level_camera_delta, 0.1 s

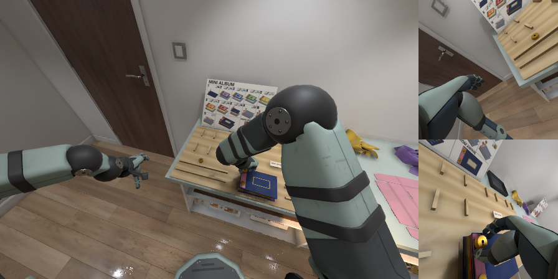R 166 545 351, 0 100 -1, 88 0 47, 33, tips 13 16 105, 20 62 105, 5 62 105, -8 34 55. L -269 499 307, -1 100 -1, 7 -1 -100, 81, tips 13 25 94, 18 -104 95, 4 -105 96, -11 -105 93. Base. Camera 616, 0 71 71, 100 0 0

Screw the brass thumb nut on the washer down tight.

R500499500500496500499t500500500i500500500m500501500r500500500 L500500500t500501500i500501500m500500500r500501501 B500500500
